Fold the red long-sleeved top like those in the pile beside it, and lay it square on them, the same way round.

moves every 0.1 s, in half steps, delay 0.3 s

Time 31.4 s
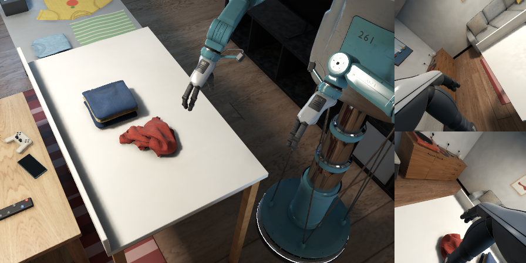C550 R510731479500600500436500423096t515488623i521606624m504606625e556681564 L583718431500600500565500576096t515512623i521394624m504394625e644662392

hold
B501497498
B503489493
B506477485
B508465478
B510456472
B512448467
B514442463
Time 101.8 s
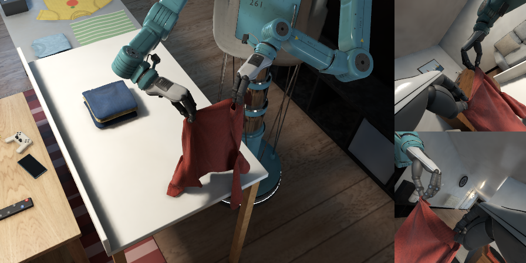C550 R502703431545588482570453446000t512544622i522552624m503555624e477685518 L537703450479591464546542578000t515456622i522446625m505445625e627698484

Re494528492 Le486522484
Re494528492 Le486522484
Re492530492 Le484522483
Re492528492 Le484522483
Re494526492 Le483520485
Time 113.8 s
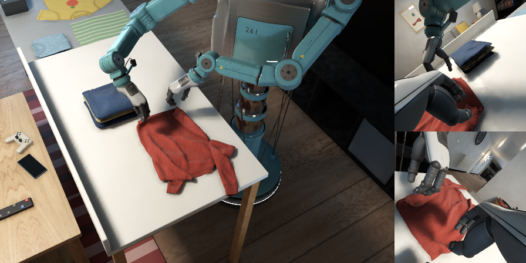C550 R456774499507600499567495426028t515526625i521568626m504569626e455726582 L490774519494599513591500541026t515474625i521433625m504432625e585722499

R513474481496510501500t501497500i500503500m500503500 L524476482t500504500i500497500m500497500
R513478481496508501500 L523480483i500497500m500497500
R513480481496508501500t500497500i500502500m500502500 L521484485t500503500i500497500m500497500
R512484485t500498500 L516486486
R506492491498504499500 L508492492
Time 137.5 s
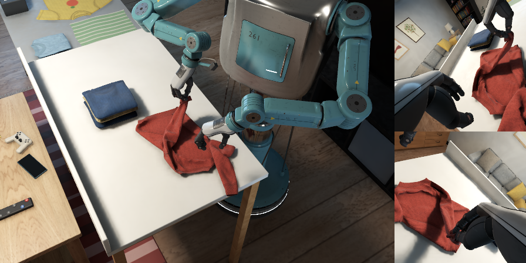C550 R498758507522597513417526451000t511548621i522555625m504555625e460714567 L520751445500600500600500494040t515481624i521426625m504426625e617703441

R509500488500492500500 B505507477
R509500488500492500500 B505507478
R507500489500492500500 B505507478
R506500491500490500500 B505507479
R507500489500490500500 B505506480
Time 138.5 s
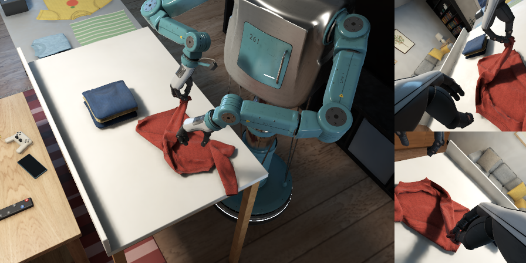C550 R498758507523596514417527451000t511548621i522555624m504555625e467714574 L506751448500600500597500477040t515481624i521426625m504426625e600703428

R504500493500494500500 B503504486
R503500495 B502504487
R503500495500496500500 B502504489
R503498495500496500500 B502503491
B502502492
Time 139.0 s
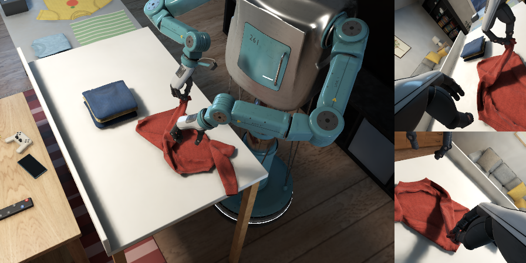C550 R498758508523596514417526451000t511548621i522555625m504555625e470715576 L501751450500600500596500471040t515481624i521426625m504426625e594703424

R501500496500498500500 B502502493
Re497494497 B501502495
R502500499500498500500 B500501497
hold
hold
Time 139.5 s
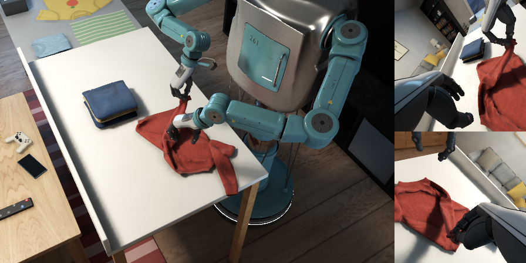C550 R498758508523596513417526452000t511548621i522555625m504555625e472715577 L498751451500600500595500468040t515481624i521426625m504426625e590703422

hold
R501500498
hold
hold
hold
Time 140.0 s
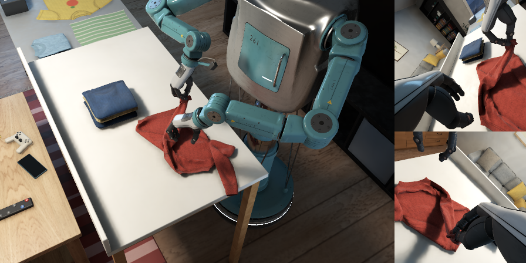C550 R498758508523596514417526451000t511548621i522555625m504555625e472714577 L498751451500600500595500468040t515481624i521426625m504426625e590703422

L498500499500496500500i500501500
L494502500500490500500t500499500m500501500
L492504500500486500500
L491506502500484500500t500498500i500502500m500502500
L491508502500484500500t501495500i500503500
L492510500500482500500t500498500i500502500m500502500
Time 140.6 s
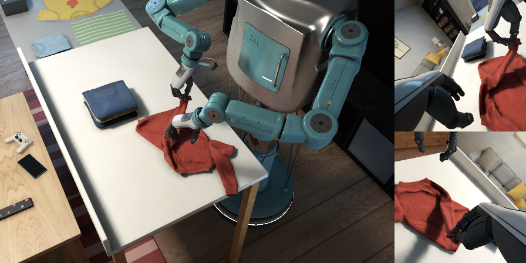C550 R498758508523596514417526451000t511548621i522555625m504555625e472714577 L497751451500600500596500472039t515480624i521426625m504426625e589703422

L490514497500480500500t501494499i500503499m500502499
L490518499500480500500t500499500i500501500m500502500
L489522501500478500500t500497500i500502500m500501500
L490526499500478500500t499500500i500500501
L490528499500478500500t500497500i500502500m500501500
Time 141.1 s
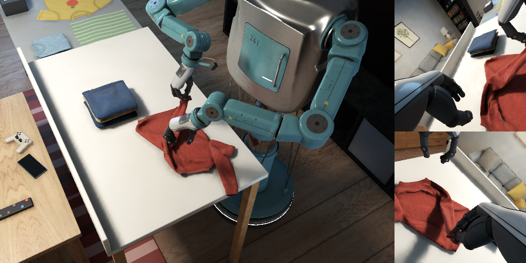C550 R498758508523596514417526451000t511548621i522555624m504555625e472714577 L495754451500600500599500489031t515475624i521430625m504429625e588705424

L490532499499476502500t501491498i499506499m500504499
L492536500499476502500t500499500i500501500m500500501
L492536500500476500500t500495499i500504499m500502500
L492538500500476500500t499504501i500499501
L492538500498478499500t500499500i500502500
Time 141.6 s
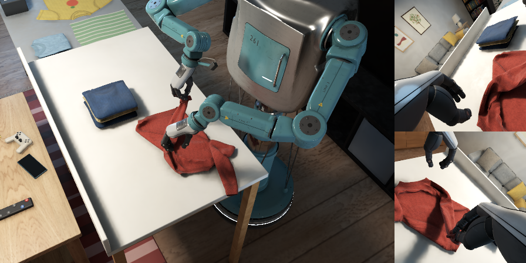C550 R498758508523596514417526451000t511548621i522555625m504555625e472714577 L492761451500600500600500507025t515472624i521432625m504431625e585710427

L492538500498480499500t501492498i500506499m500503499
L494540500500480500500t500499500i500501500m500501500
L494540500500484500500t500503501m500501501e491516518
L496540501500492500500e492512514
L496542499i500498500m500501500
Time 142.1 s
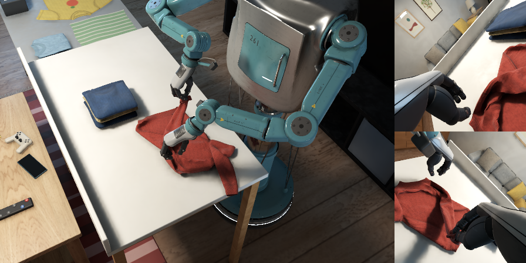C550 R498758508523596514417526451000t511548621i522555625m504555625e472714577 L490772450500600500595500530016t516467623i521438625m504434625e583716433

L496546499
L496544501
L498538499
L498522499
hold
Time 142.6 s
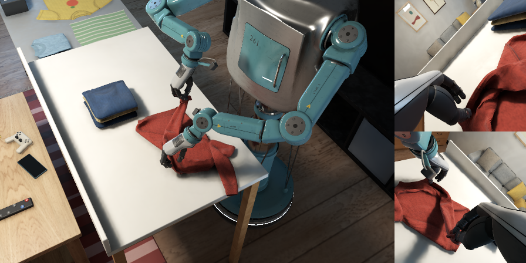C550 R498758508523596514417526451000t511548621i522555624m504555625e472714577 L489783450500600500594500535022t515471624i521435625m504434625e581720438

L500500500
hold
Lt500497500i500502500m500502500
L500502500500498500500t500494498i500503499
L500506500t501480494i499512497m500506498
Lt503469487i499520493m500510496
Lt504468484i499521491m500511495
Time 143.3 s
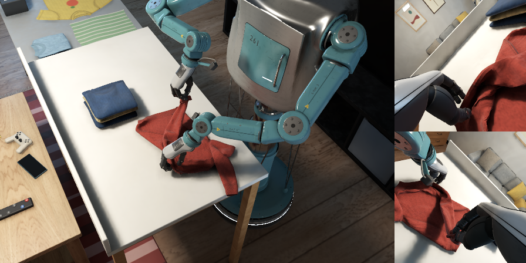C550 R498758508523596514417526451000t511548621i522555625m504555625e472714577 L488787450500600500594500535021t515471624i521435625m504435625e580722440

Li499517492m500509496
Lt504475487i499518492
Li501519492m501507498
Lt506474486i503520491m501507498
Lt505474485i501522490m501508497
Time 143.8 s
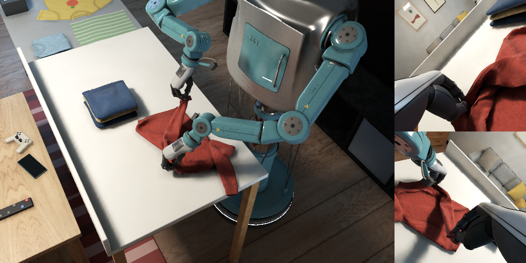C550 R498758508523596514417526451000t511548621i522555625m504555625e472714577 L488788450500600500593500536000t515456620i519443623m504444622e580723440

Lt503475486i494517492m500510496
Li495518492
Li500521490
Lt509475486
Lt508474486i502522490m501512495
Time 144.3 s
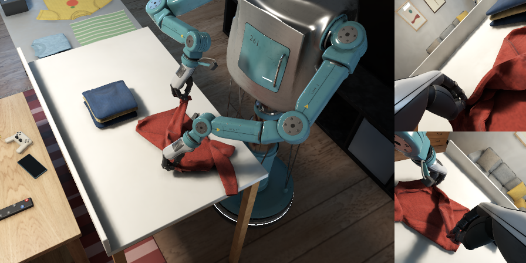C550 R498758508523596514417526451000t511548621i522555625m504555625e472714577 L488788450500600500593500536000t513452620i520444623m504444623e580723440

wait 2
Lt508473485i500523489m502512494
hold
Lm502513493
Lt507472484
R502502499500496500500 L501500498
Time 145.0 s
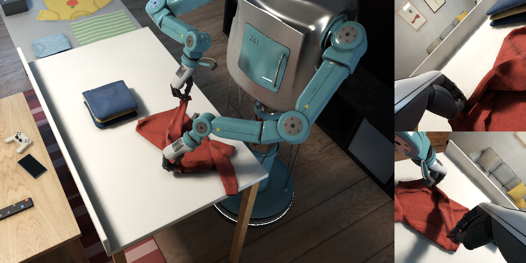C550 R498758508523596514417526451000t511548621i522555625m504555625e472714577 L488788450500600500593500536000t512453621i520445624m503444625e580723440

R507506496500490500500 L502500494
R510508494500486500500 L505500491i499523488
R512510493500482500500 L505500491
R513512491498480501500 L503500490
R515512492498478501500 L503500490
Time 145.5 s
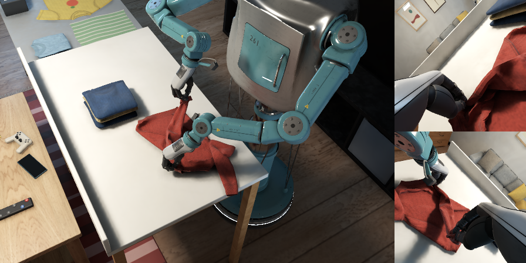C550 R499758507522596514418526449000t511548621i522555625m504555625e472714576 L489788450500600500593500536000t513453621i521445625m505444625e580723440

R515512490498476499500 L503500488
R518514488498474499500 L503498488
R518516488498472499500 L506498487
R518516488498472501500 L506500487
R518516488499470502500 L506500485
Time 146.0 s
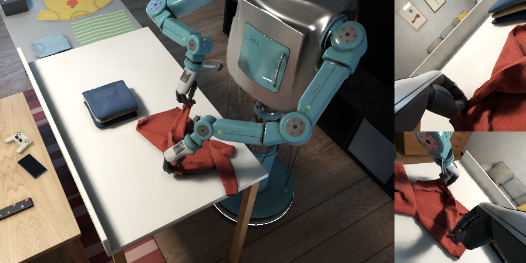C550 R502761505519597517429525434000t511548621i522555624m504555625e472715576 L490788447500600500593500536000t513452621i521445625m505443625e582722439

R520518489499470502500 L504500485
R520516487498470499500 L504500485
R522516487498470499500 L506500485
R520516489498470499500e498496491 L506500485
R518516488498470501500 L504500486
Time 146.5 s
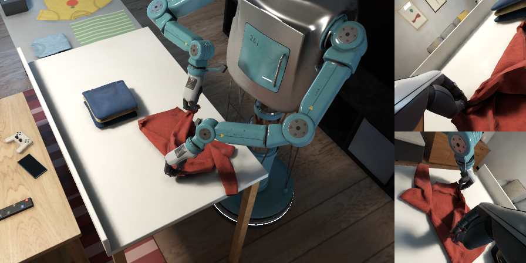C550 R507766502513597520449524417000t511549621i522555624m504555625e473716574 L491788444500600500593500536000t513452621i521445625m505443625e583722437

R518516488498472501500 L504500486
R518516488498472499500 L506500487
R517514490498474499500 L506500487
R517514490498476499500 L506500487
R515512490498478501500 L503500488
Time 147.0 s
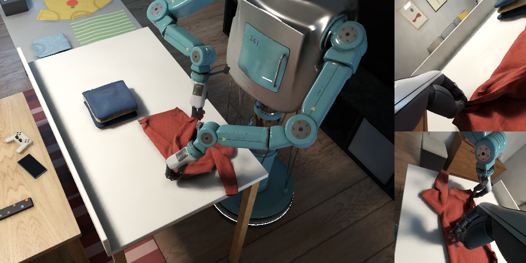C550 R512770499506597521474522406000t511549621i522555624m504555625e473716572 L492788440500600500593500536000t513452621i521445625m505443625e585721435

R515512492499478502500 L503500490
R512510493500480500500 L503500490e502492492
R510510492498482499500 L502500492
R507506496498488499500 L502500494
hold
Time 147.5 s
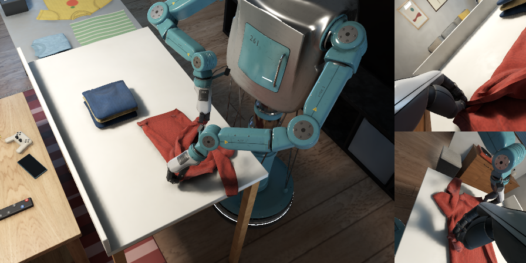C550 R516774496501598521496521402000t511549620i522555624m504555625e474717569 L493788437500600500593500536000t513452621i521445625m505443625e586721434

hold
hold
hold
R495498503500506500500
R490494508499514502500
R487492509499518502500
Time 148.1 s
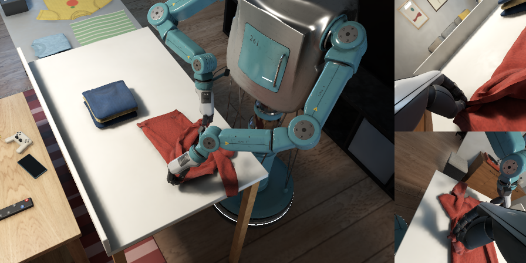C550 R518775495499598520504520402000t511549620i522555624m504555625e474717569 L494788435500600500593500536000t513452621i521445625m505443625e586720433

R487492509498520501500
R483492508498522501500
R483490510498524501500
R482492512498524501500
R480492511498526501500
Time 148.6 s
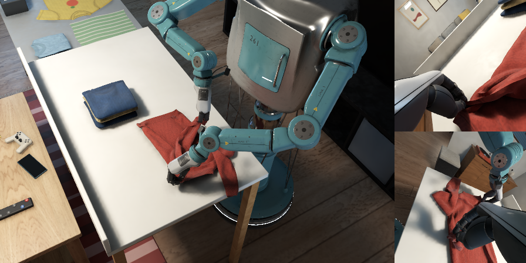C550 R515774497501598519492519402000t511549620i522555624m504555625e474717571 L494788435500600500593500536000t513452621i521445625m505443625e586720433

R478494511498528501500e499496512
R478494511498528501500
R481494509498530501500
R480496511498532501500
R477498510497532503500
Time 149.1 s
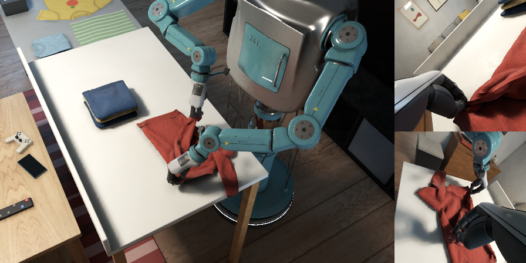C550 R510771500504599516467517407000t511549621i522555624m504555625e474718575 L494788435500600500593500536000t513452621i521445625m505443625e586720433

R477498510497532503500
R477498510498534501500
R477498508498534501500
R477500508498534501500
R478500506497534503500
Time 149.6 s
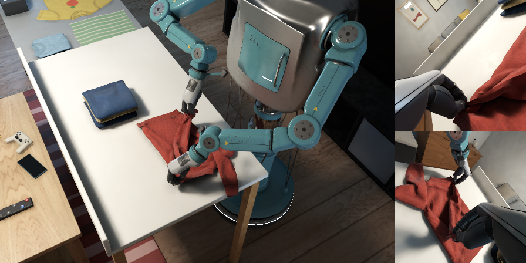C550 R505770502507599512444514419000t511549621i522555624m504556625e475719578 L494788436500600500593500536000t513452621i521445625m505443625e586720433

R478500506497534503500
R478500504497534503500e504508493
R478504504499534504500e505508489
R478508504501534504500e510512486
R481510503501534504500e512514487
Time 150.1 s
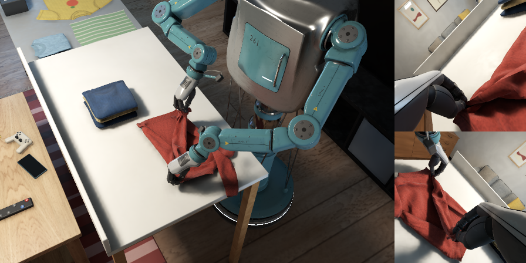C550 R498770504508599506419510443000t511549621i522555624m504556625e477722579 L494788436500600500593500536000t513452621i521445625m505443625e586720433

R481514503498534506500e512516487
R479516501498532506500
R479518503499532504500
R481518501499530504500
R483520502499530504500
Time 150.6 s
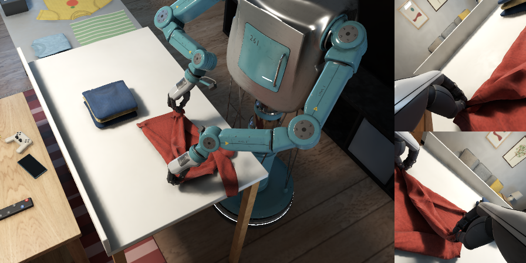C550 R492773505506600503405506471000t511549621i522555624m504556625e479725576 L494788436500600500593500536000t513452621i521445625m505443625e586720433

R482520499499528504500
R484522500501526504500
R486522498501526504500
R486520498499524504500
R486520498499522504500
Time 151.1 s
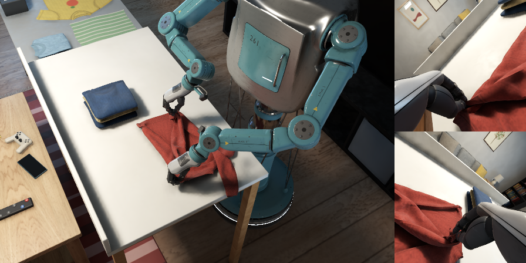C550 R487778505503600501400503498000t511549620i522555624m504556625e483729573 L494788435500600500593500536000t513452621i521445625m505443625e586720433

R488520499499520504500
R488518497499518502500e506504487
R490514497499516502500
R494508498499510502500
hold
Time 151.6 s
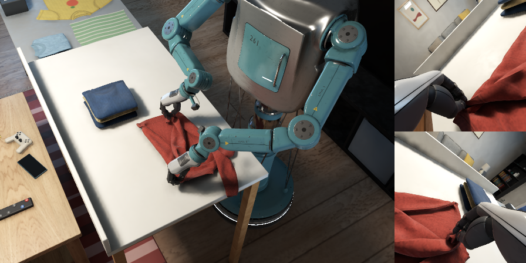C550 R483784504500600501402500519000t511549620i522554624m504556625e487733570 L494788436500600500593500536000t513452621i521445625m505443625e586720433

hold
hold
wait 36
R492504498
R486506496
R485506496
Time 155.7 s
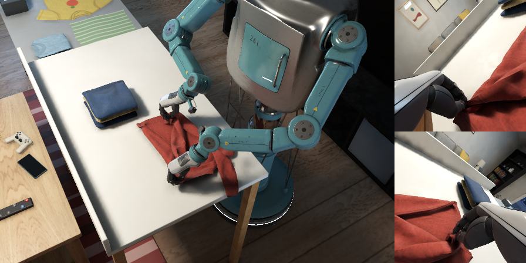C550 R482785504499600501403499524000t511549620i522554624m504556625e488733568 L494788435500600500593500536000t513452621i521445625m505443625e586720433

R486506498
R486508498
R486506496
R492504498t507518490i498483492m501491495
Rt505501500i498494498m501497498
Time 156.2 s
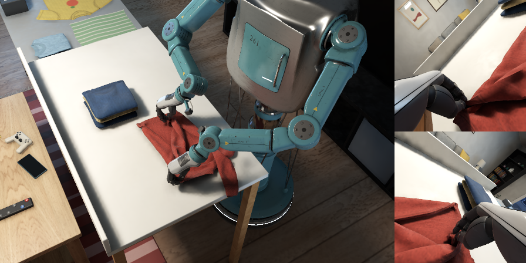C550 R479787504500600501403499524000t511549620i522554624m504556625e487733568 L494788435500600500593500536000t513452621i521445625m505443625e586720433

Rt504486504i497505501m500503500
Rt504483505i495510502m500504500
Rt507480505i497510502
Rt503489502
Rt500498500i500501500
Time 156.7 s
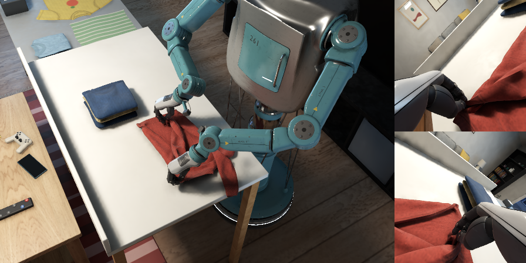C550 R478787503499600501403499524000t511545621i522555624m504558625e487733568 L494788436500600500593500536000t513452621i521445625m505443625e586720433

Rt499500500i501501500m500502500
Rt499500500
Rm500502500
hold
Rt500498500i500502500m500502500
Rt500497500i500503500m500503500
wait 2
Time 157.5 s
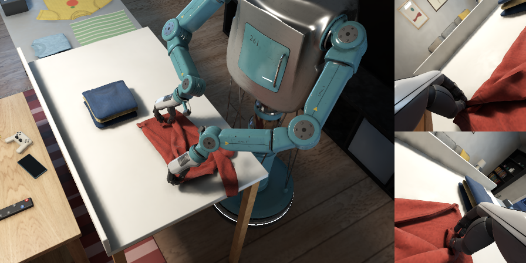C550 R478787503499600501403499524017t515531625i521563626m504563625e487733568 L494788435500600500593500536000t513452621i521445625m505443625e586720433

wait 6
R500492500
R500484500
R498478499
R498476499
R501476498
R500476500
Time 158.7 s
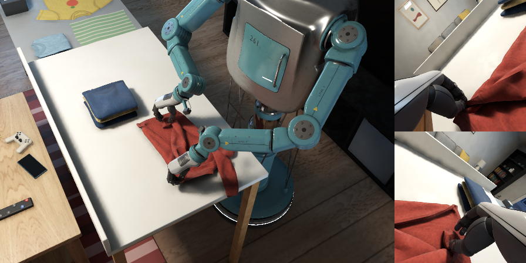C550 R478785503499600500403499524021t515529625i521565626m504565625e487732568 L494788435500600500593500536000t513452621i521445625m505443625e586720433

R498476499
R496478499500498500500t500499500i500501500m500501500
R497482497500488500500
R495484497500476500500m500501500e479480515
R490484497501468498500t500499500m500501500
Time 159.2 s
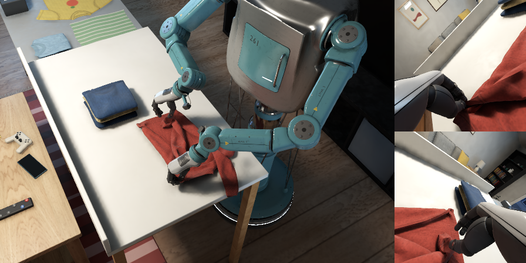C550 R477779503499600500403499524022t515529625i521565626m504565625e485731567 L494788436500600500593500536000t513452621i521445625m505443625e586720433

R486484498501466498500t500499500i500501500
R483486495500464500500
R479486494498464499500t500498500i500501500m500501500
R477488494498466499500t500499500
R474488495500468500500t500498500i500501500m500501500
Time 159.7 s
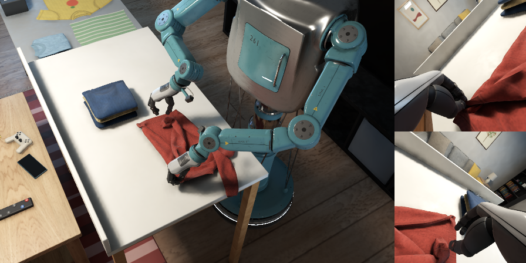C550 R475774502500600501400500500024t515527625i521566626m504567625e480726572 L494788436500600500593500536000t513452621i521445625m505443625e586720433

R471490492500468500500m500501500
R469492492500468500500i500501500m500501500
R469494494498470499500
R471494494498472499500i500501500m500501500e484472521
R471496494500476500500
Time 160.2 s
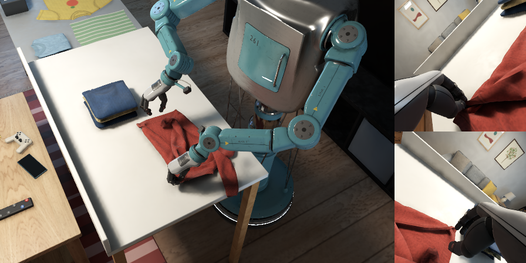C550 R468771500500600500405500469027t515525625i521568626m504568625e475720579 L494788436500600500593500536000t513452621i521445625m505443625e586720433

R473498493500478500500t500499500i500501500m500501500
R475500493501480498500
R477498494500482500500
R486498496
R496500501498496499500
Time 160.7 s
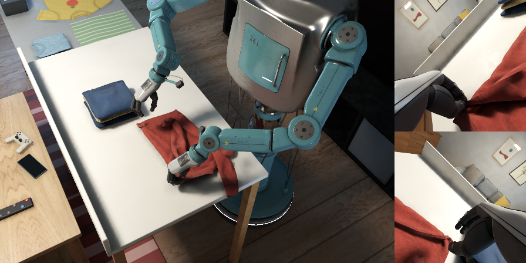C550 R460770498500600500415500447029t515525625i521569626m504569625e472714584 L494788435500600500593500536000t513452621i521445625m505443625e586720433

hold
R502500501500500500500
hold
hold
R496508499t501500500
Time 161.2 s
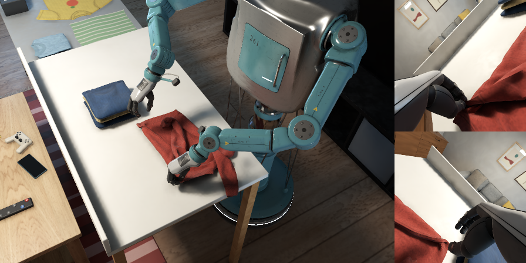C550 R458770498500600500419500442030t515524625i521569626m504569626e471712586 L494788435500600500593500536000t513452621i521445625m505443625e586720433

R492516500500498500500t501501500i500499500m500499500
R492522500500496500500
R492524500500494500500t500502500i500498500
R492528498500494500500t500501500i500499500m500499500
R490530497500494500500t500501500i500498500
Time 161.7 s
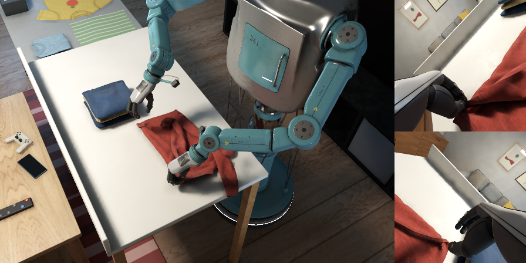C550 R457772498500600500419500441029t515525625i521569626m504569625e472713585 L494788435500600500593500536000t513452621i521445625m505443625e586720433

R492532498500494500500t500501500i500499500m500499500
R494532498500494500500i500499500
R498532499500496500500m500499500
R498530499499496502500m500499500
R500528500
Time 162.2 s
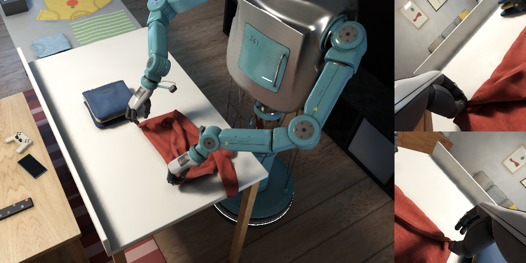C550 R455780497500600500423501437026t515526625i521567626m504568625e473715585 L494788435500600500593500536000t513452621i521445625m505443625e586720433

R499528502
R500524500
R500518500
R500510500
R500504500
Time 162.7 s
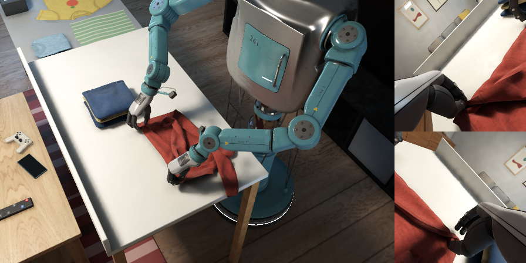C550 R455788497500600500424500435025t515527625i521566626m504567625e474718584 L494788436500600500593500536000t513452621i521445625m505443625e586720433

hold
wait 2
R500502500
hold
R500504500
R500504500
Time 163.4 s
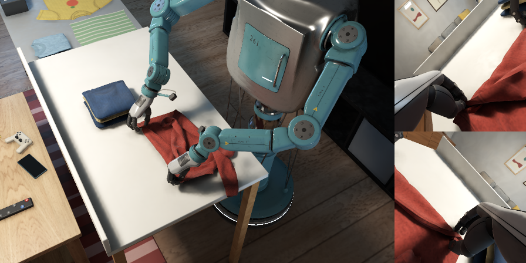C550 R455790497500600500424500435025t515527625i521566626m504567625e475719583 L494788435500600500593500536000t513452621i521445625m505443625e586720433

R500504500
R500504500
R500504500
Rt500501500i500499500
Rt500506499i500496499m500498499
